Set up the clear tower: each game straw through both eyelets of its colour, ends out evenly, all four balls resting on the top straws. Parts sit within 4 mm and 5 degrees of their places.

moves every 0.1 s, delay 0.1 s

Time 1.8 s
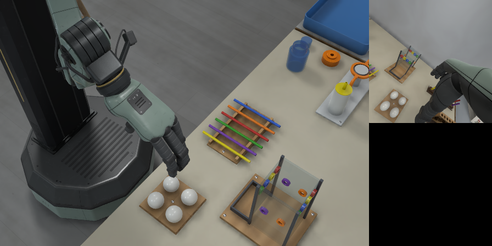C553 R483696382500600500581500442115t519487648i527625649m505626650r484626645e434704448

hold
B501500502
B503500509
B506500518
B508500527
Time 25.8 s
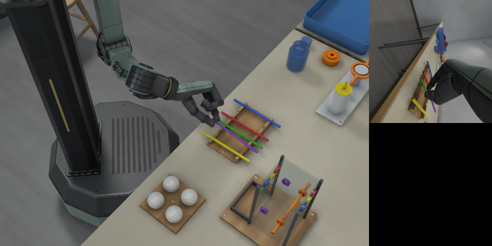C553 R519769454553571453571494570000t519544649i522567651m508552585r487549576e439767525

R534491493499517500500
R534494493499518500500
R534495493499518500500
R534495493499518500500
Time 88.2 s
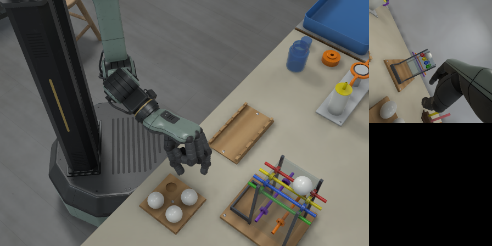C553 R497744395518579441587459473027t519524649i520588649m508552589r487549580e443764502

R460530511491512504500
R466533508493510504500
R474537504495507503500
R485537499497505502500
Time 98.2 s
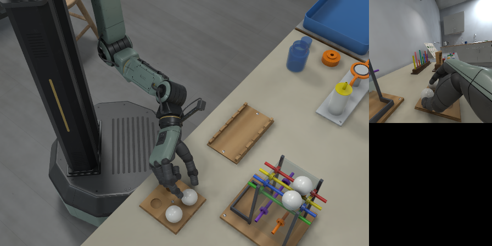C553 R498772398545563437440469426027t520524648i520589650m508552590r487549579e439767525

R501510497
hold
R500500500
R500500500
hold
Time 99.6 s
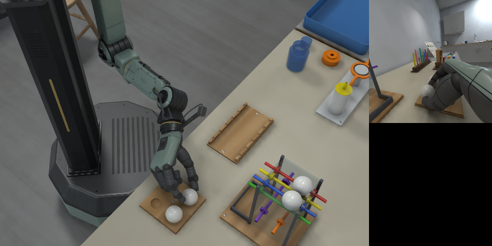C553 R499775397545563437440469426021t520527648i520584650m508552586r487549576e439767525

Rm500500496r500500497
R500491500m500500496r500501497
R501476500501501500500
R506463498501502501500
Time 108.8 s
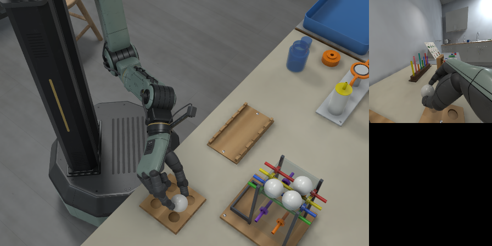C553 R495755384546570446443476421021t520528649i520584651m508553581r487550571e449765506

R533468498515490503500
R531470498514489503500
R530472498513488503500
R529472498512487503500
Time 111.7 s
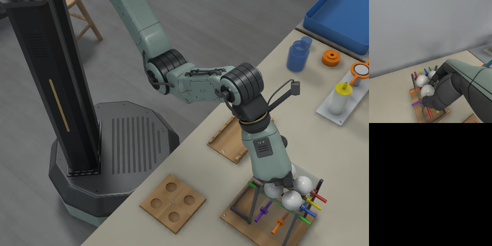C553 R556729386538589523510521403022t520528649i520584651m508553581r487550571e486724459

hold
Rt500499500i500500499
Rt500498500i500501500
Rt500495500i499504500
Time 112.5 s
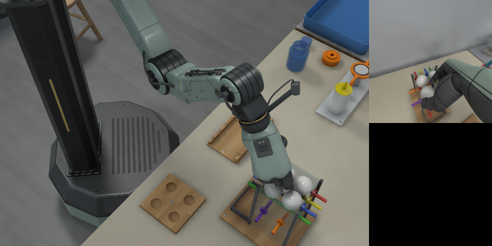C553 R556729386538589523510521403029t519523649i520589651m508553583r487550574e486724459

hold
R499486501t500498500i500502500m500500502r500500501
R497472503499500498500t500495499i500505499r500500502
R491468509495500495500m499500503r500499503
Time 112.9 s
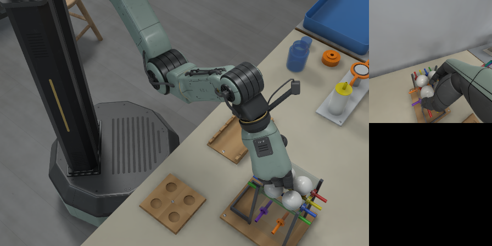C553 R556725386539589523510520403029t519523649i520589651m508553586r487549577e487722457

R483474517491500492500t500497500
R479480521489500489500i500501500m500500502
R477485523489500488500m500500501
R477487523489500488500
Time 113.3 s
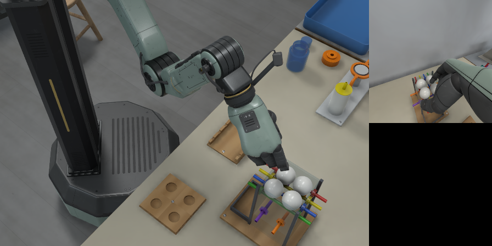C553 R550715392549587512511507401035t519519649i520593650m508553589r487548579e483730461

R479488522489500489500
R483490518491499490500
R487494514494499493500
R493497507497500496500
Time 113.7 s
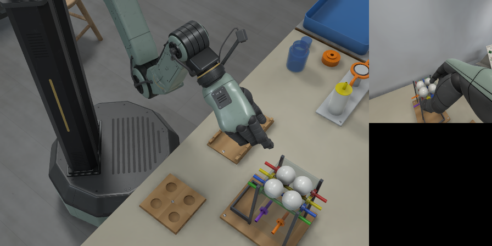C553 R541708401564577497511487401035t519519649i520593650m508553589r487548579e472744472

hold
R500500500
hold
hold
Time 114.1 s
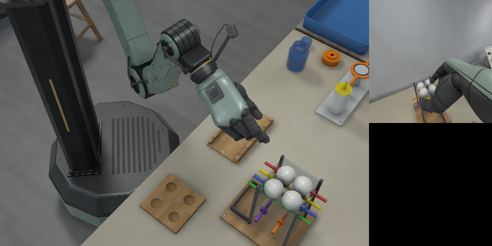C553 R540708402565576496510485402035t519519649i520593650m508553589r487548579e472745472

hold
hold
hold
hold
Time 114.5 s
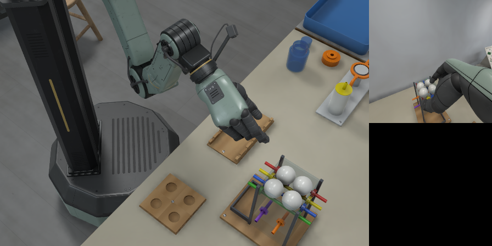C553 R540708402565576496511486402035t519519649i520593650m508553589r487548579e472745472

hold
hold
hold
hold
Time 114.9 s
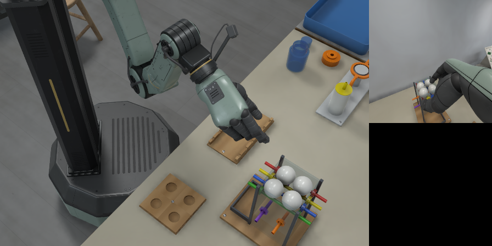C553 R540708402565576496511486402035t519519649i520593650m508553589r487548579e472745472

done
